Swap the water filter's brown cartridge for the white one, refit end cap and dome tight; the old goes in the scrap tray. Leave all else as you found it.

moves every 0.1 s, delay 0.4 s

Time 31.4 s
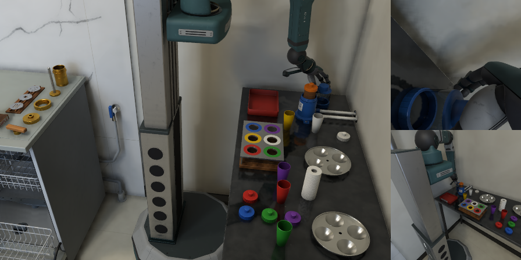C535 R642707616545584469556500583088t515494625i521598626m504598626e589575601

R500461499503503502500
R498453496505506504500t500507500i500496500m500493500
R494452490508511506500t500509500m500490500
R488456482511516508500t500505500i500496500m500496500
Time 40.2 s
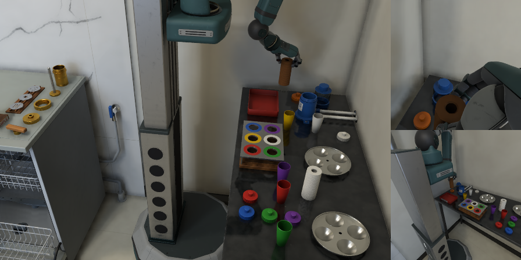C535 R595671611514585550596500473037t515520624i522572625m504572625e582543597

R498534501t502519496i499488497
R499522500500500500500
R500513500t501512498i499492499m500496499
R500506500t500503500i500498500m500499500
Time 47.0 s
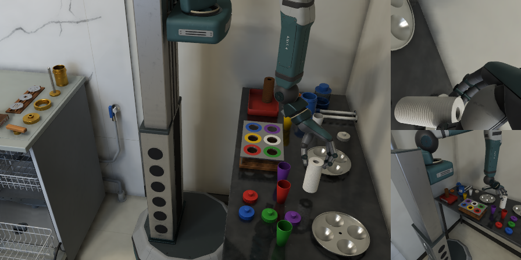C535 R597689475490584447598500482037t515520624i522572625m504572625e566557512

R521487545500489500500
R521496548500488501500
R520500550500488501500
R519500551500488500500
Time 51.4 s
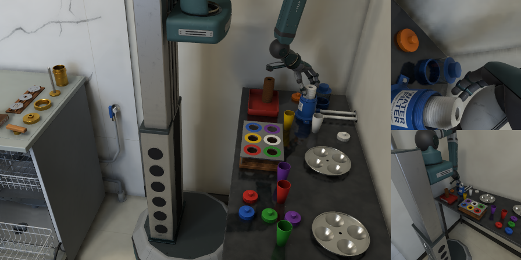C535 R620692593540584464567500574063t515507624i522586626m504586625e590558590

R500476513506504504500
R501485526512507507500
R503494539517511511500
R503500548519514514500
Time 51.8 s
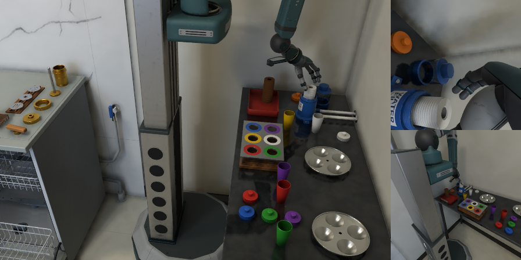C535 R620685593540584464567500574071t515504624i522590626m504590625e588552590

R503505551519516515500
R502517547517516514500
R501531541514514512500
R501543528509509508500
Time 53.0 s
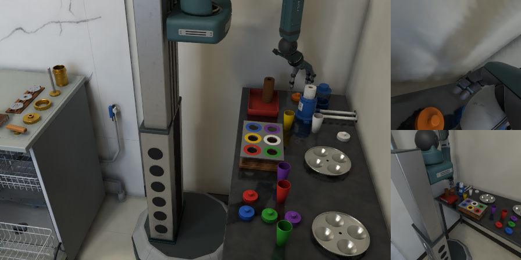C535 R620707628499600500591501542071t515504624i522590626m504590625e585566608

R500509499
R499518500t500503500i500497500m500497500
R499523500t500505500i499499500m500499500
R500524500i500497500m500495500
R500520499t500501500i499500500m500499500
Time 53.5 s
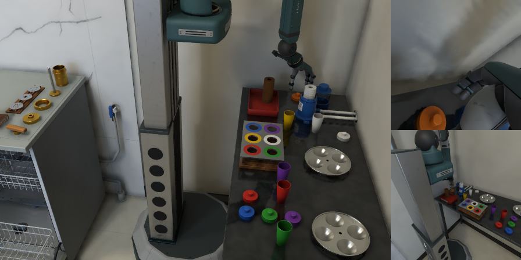C535 R620708629500600500590500543071t515504624i522590626m504590625e585568608

R500514499t500504500i500497500m500498500
R500508500t500504500i500497500m500495500
R500504500t500511500i500489500m500488500
Rt500511500i500489500m500488500
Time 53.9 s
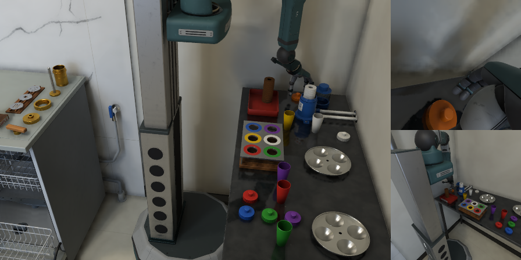C535 R620717629500600500590500543065t515508624i521588626m504588625e586577608

Ri500489500m500490500
Rt500498500i500498500m500500499
Rt500503499i500498499m500498499
R499499500t500510499i500495499m500497499
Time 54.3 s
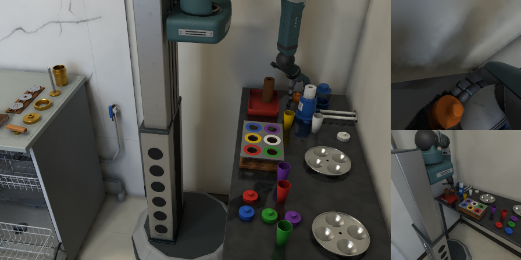C535 R620721629500600500590500543056t516512624i521584626m504583625e586582608

R499491500t500515498i500493499m500496499
R500479500
R501465500t501514498i499491499m500494499
R500455499
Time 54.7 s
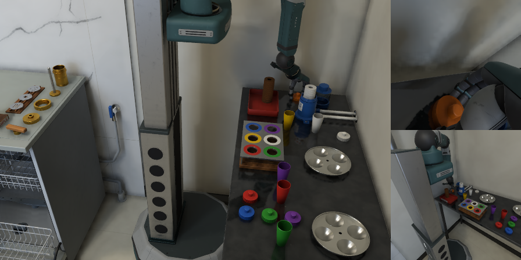C535 R620721629500600500590500543049t516514625i521578626m504578625e586582608

R500450498
R500449495500501500500m501494499
R501452485500503500500
R501458473500506501500
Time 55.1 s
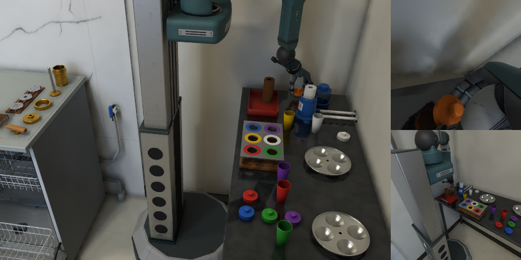C535 R620713629500600500590500543046t515516624i521577625m504578625e586573608

R501471461500509501500
R501485452500510500500
R502495448500512500500
R502501448500512500500
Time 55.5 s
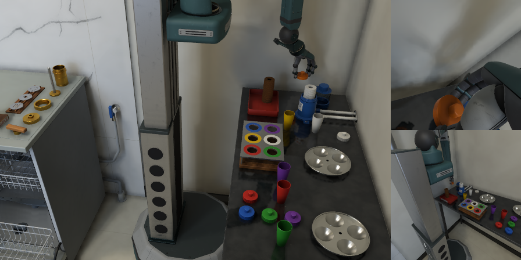C535 R620691625501600500591499541046t515516624i521577625m504577625e583552605

R501503456499510500500
R500502467499507500500
R500501481500504500500
hold
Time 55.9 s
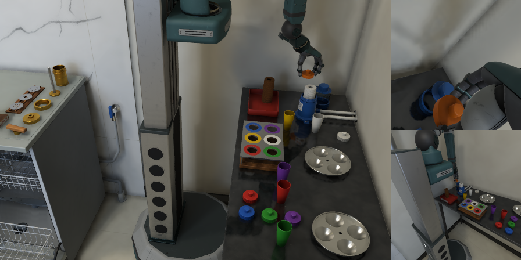C535 R620683607500600500597500526046t516516624i521577625m504577625e583543592

R501500498
hold
R500500499500500500500
hold
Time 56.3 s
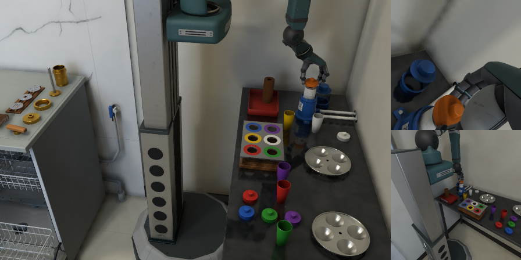C535 R621684593500600500599500515046t516516624i521577625m504577625e586543584

R500502500
R500505501
R499507501
R499508500
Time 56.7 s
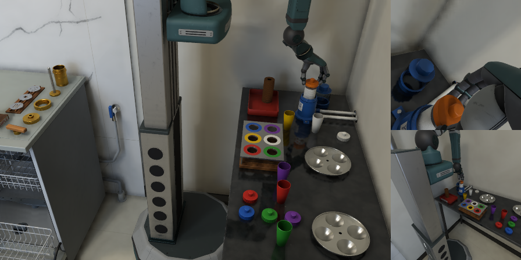C535 R621684592500600500599500515046t516516624i521577625m504577625e586543583

R500508500
R500507500
R500505500t500507499i500496499m500497499
R500503500t500501500i500499500m500499500
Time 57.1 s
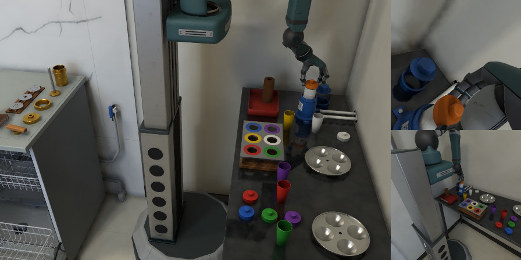C535 R621685592500600500599500515046t516516624i521577625m504577625e586545583

Rt500498500i500502500m500502500
Rt500496500i500504500m500504500
R500499499t500490500i500511500m500511500
Rt500488500i500512500m500512500
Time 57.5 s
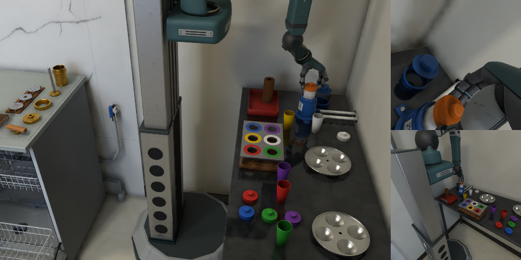C535 R621689592500600500599500515046t515516624i521577625m504577625e588548584

Rt500492500i500509500m500508500
Ri500503500
hold
R500493500t500492500i500508500m500509500
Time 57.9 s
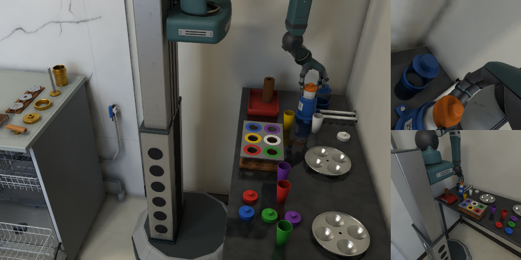C535 R621689592500600500599500515055t515511624i521582625m504582625e588548584

R500480500
R501473503498497500500
R505473508496492498500
R512481516492485495500
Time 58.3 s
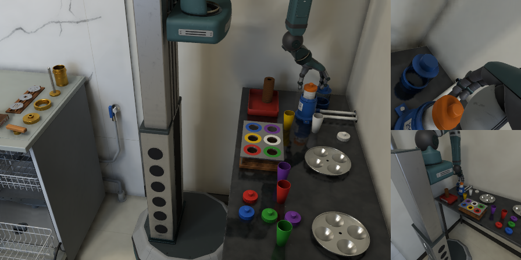C535 R621689592500600500599500515071t515503624i521590626m504590625e588548584

R521492526486475492500
R526500533482469489500
R528504537480466487500
R527512536480468486500
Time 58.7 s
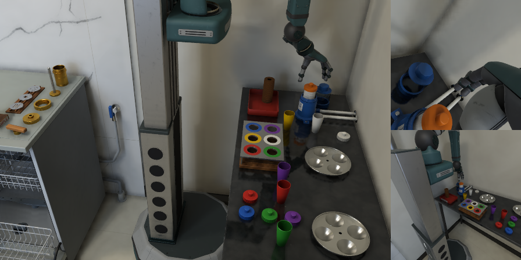C535 R622679594502600497598499520087t515496624i521598626m504598625e583539584

R525525532481472486500
R518533524486479489500
R509533513493489494500
R502525505
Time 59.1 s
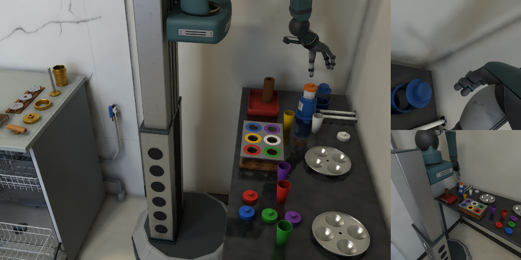C535 R633677606523595477579495561088t515495624i521598626m504599625e583541592

hold
R499502501500500500500
hold
hold
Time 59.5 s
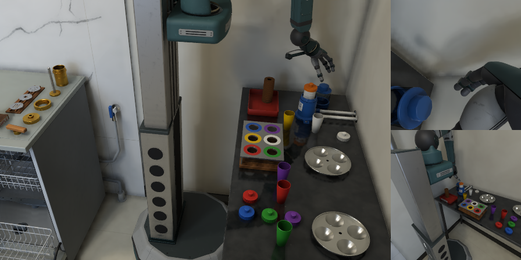C535 R642689616545584469557500583088t515495624i521598626m504599625e587557600

R499511499t500502500i500499500m500499500
R498522499t500508501i500496501m500497500
R499528500t500504500i500496500m500495500
R500528501t500509500i500490500m500490500
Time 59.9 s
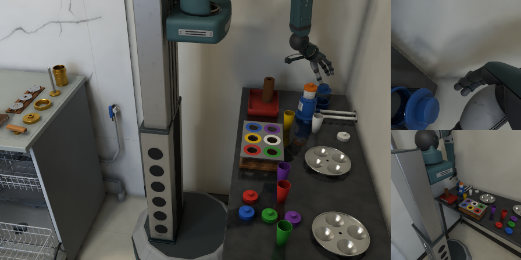C535 R642692616546583469556500583088t515495624i521598626m504599625e587560600

R499523500t500509499i500491499m500488500
R499517500t500510499i500490499m500488500
R499509500t500499500i500501500m501500500
Rt501506501i500498501m501500500
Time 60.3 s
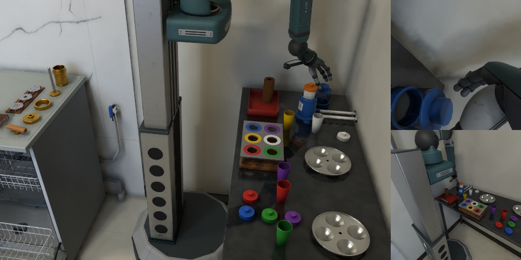C535 R642700616545584469556500583080t515500625i521595626m504596625e588567601

Rt502515500i500494500m501498499
Rt501519499i500489500m500494499
R500498500
R500489500t501519498i499486499m500490499
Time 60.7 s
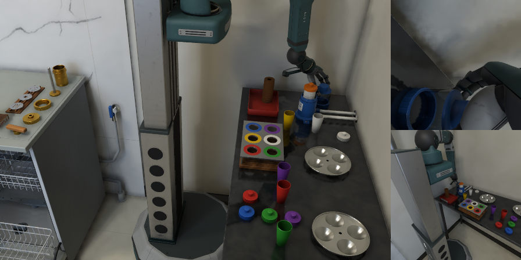C535 R642707616546583469556500583066t514506624i521586625m504587625e589575601

R500477500
R500462500
R500450500
R499444499
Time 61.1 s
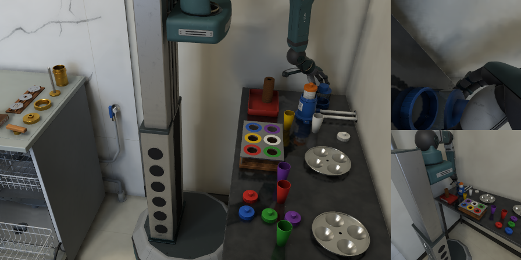C535 R641707616545584469556500583063t515509625i521587626m504588625e589575601

R498443496
R491447488500502500500
R482454479500503500500
R473468470500504500500
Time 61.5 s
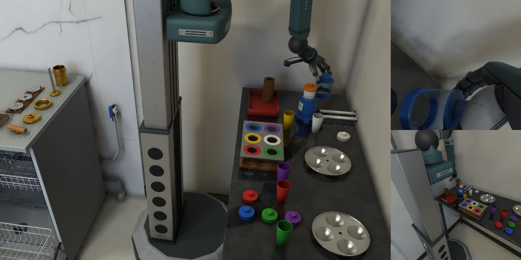C535 R641692616546584469556500583063t515508625i521586625m504586625e587560600

R468482463500506500500
R467493462500506501500
R471501466499506501500
R480511475499504500500
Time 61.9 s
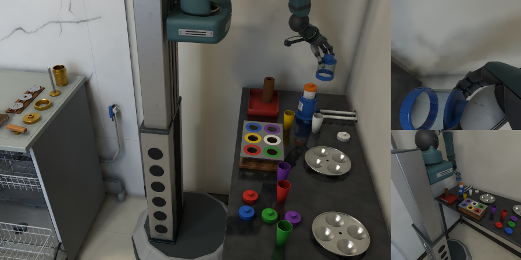C535 R637669612545584468558500582063t515508625i521586625m504586625e580538596

R488518485500503500500
R495514492t499520498i500487499m500492499
hold
hold
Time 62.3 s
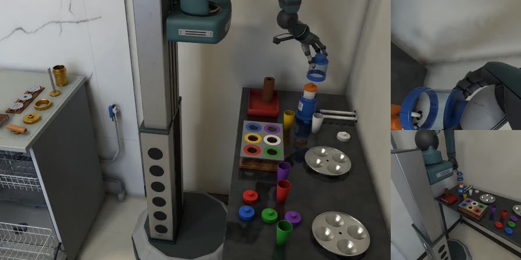C535 R623665597542584465564500577063t515508625i521586625m504586625e577531589

hold
hold
R500508501
R500516501
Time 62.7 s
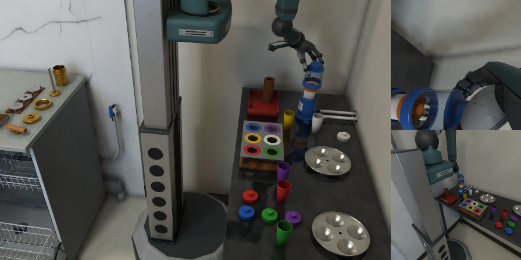C535 R620670593541584464566500575063t515508625i521585625m504586625e581536588

R500522501
R500523500
R500519500
R499514500
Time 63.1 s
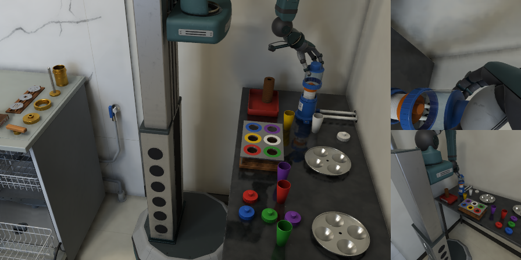C535 R620672593541584464566500575063t514508625i521585625m504586625e582537588

R499510500t502520498
R499507500
R500504500
hold
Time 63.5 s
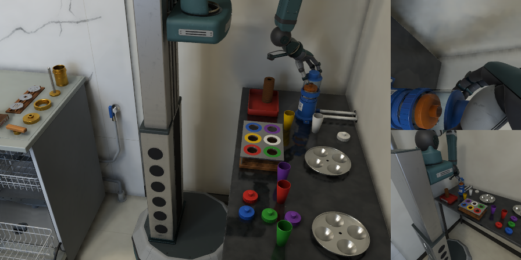C535 R620681593541584464566500575063t514508625i521585625m504586625e586547589

R500499500502503503500
R501500500505506505500t501515499i500491500m500494500
Rt500505500i500497500m500498500
R500501500501502501500t500499500i500501500m500501500
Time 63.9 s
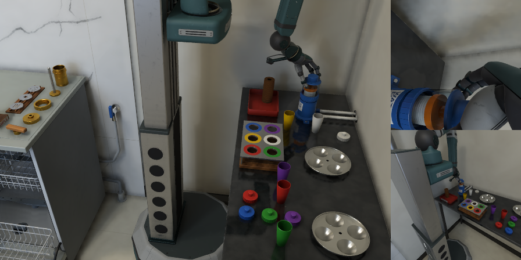C535 R620684593541584464566500575063t515508624i521585625m504586625e587550589

R500501500t500497500i500503500m500503500
R500500500t501495500i500505500m500505500
R500499500t501486500i500515500m500515500
R500499500500500500500i500513500m500512500
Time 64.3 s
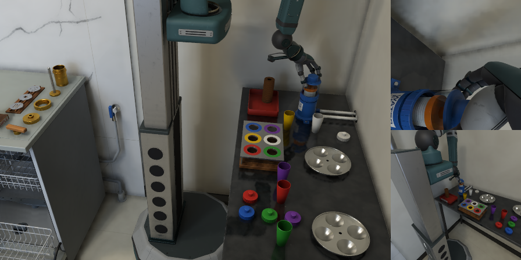C535 R620684593535587465570500571063t514508624i521586625m504586625e587549589

Rt501492500i500508500m500508500
hold
R501500500499500502500t500501500
R502499500496498510500
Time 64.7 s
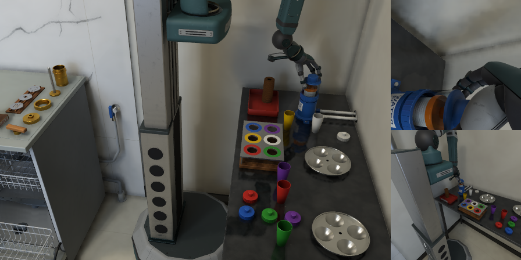C535 R620684593535587466570500571076t515501625i521593626m504593625e587549589

R502498501493496518500
R503497502491494524500
R504498502490493529500t500501500i500498500
R505499503490492530500t500505501m500498500
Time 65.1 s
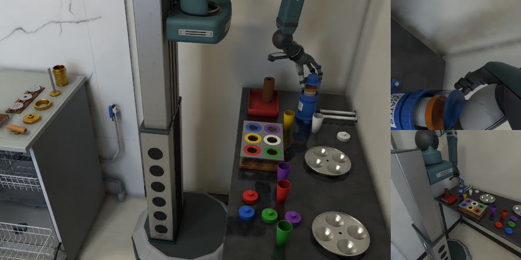C535 R620684593534587465570501571092t515493625i521601626m504601625e587548589

R505499503491492529500t500504500i500497500m500496500
R504499503493493526500t500511500i500490500m500488500
R503500503495494521500i500490500m500488500
R501500502497496512500t500509500i500490500m500488500
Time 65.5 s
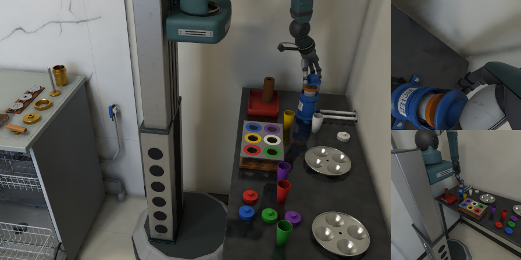C535 R620684593507589455558533574091t515494624i521600626m504601625e583541589

R499500500t500502500i500502500m500501500
Rt500503500i499500500m501500500
Rt500506500i500498500
Rt500507500i500494500m500496500
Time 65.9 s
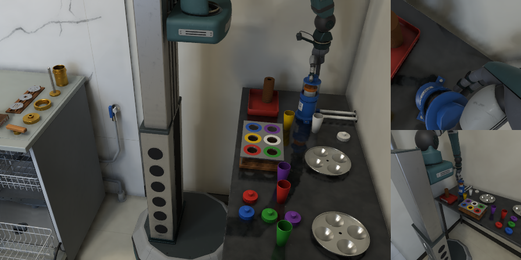C535 R621683594480581445532558574072t515503625i521591626m504591625e585546590

Rt500507500i500493500m500494500
R501501499500508500500t500509500i500493500m500493499
R503501498500522500500t500510500i500492500
R504501496500536501500t501512499i500492500
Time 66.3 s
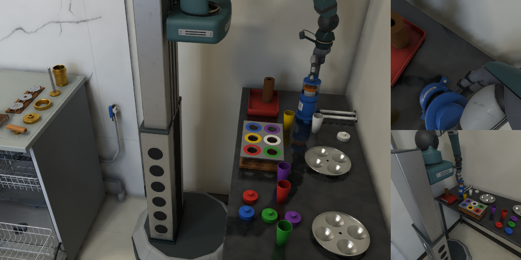C535 R621683594478580444529560574070t515506625i521591626m504591625e586547590

R505500495500548501500t501513499i500492500m500493499
R505500493500555500500t501514500i499491500
R504501491500557500500
R502500491500557500500
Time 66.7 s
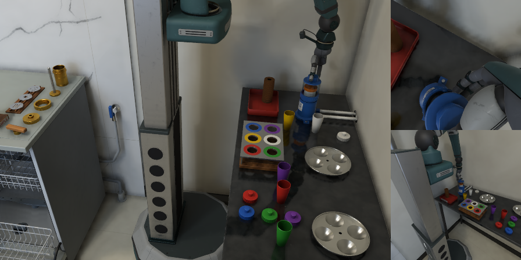C535 R621683594470580448541560569068t515506625i521589626m504589625e586547590

R500501491500557501500
R498501490500557501500
R496501491500557501500
R494501492500557500500
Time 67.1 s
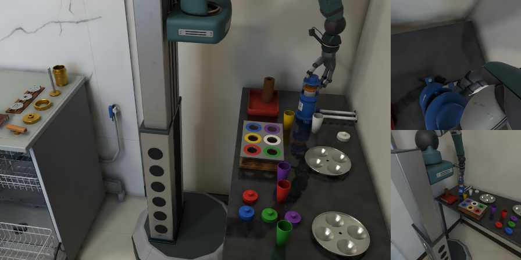C535 R623683593442580484577560521067t515507625i521589625m504590625e587548584

R493500493500557500500
R492501495500557501500
R491501497500557501500
R490500499500557501500t499515499i500490500m501493500
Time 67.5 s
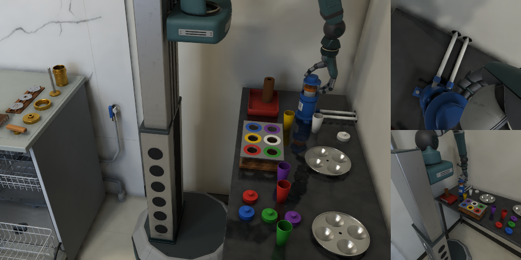C535 R623683591450580534566560455067t516507625i521589625m504589625e587546579

R490500501500557500500
R491501503500556500500
R492501504500556500500
R494500505500550500500t499508500i499495500m500496500
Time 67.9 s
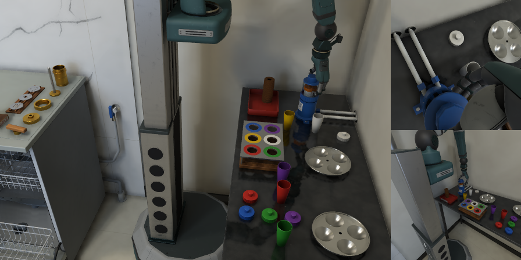C535 R622684590494580560509560421067t516507625i521589625m504589625e586542578

R496500504500538500500t500501500i500501500m500501500
R497500503500523500500t500498500i500503500m500503500
Rt500496500i500505500m500505500
R500500500500502499500t500491500i500509500m500509500
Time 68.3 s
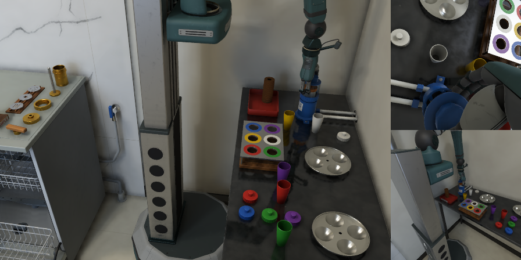C535 R620684590541580544446560441067t516506625i522588625m504589625e584541582

Rt500491500i499507500m500507500
Rm500504500
Rt499498500i499500500
R501500499500492500500
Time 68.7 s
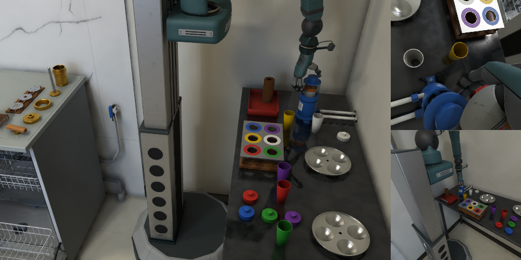C535 R619684591554580526428560466073t516503625i522591625m504591625e584540586

R502500497500479500500
R504500495500465500500t500501500
R506500495500453500500
R507500496500447500500
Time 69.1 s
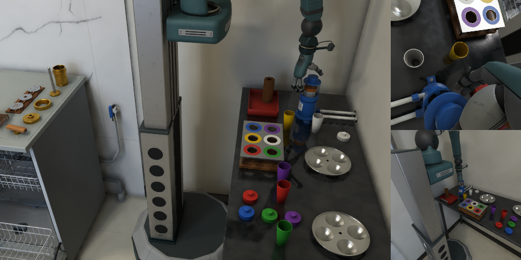C535 R619684591555580526428560466088t516495625i521598625m504598625e584540586

R508500498500445500500
R509500499500444500500
R509499501500444500500
R508500503500445500500
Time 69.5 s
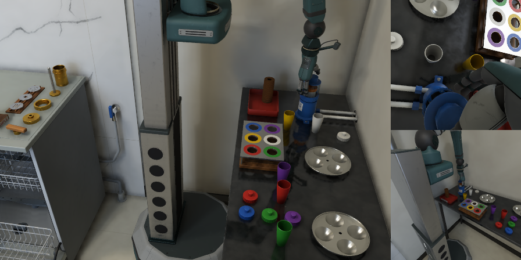C535 R620684590536580548452560436087t515496625i521598625m504598625e585541582

R506500505500445500500
R505500506500445499500
R504500507500445499500
R503500508500444500500
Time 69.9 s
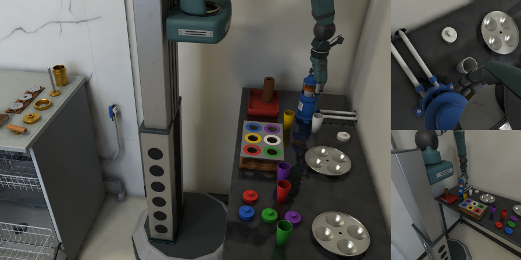C535 R622684590488580559516560422087t515496625i521598625m504598625e586543578

R502499508500445500500
R500500508500445500500
R498500508500445500500
R496500508500445500500
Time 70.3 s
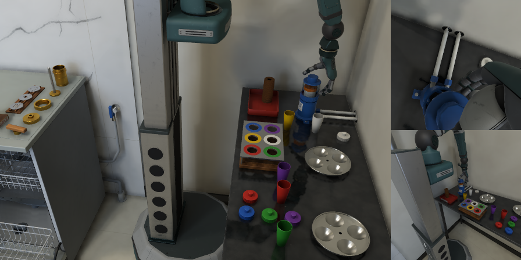C535 R623684591448580531569560459087t515496625i521598625m504598625e587546580

R495500507500444500500
R493500505500445500500
R492499504500445500500
R492499502500445500500
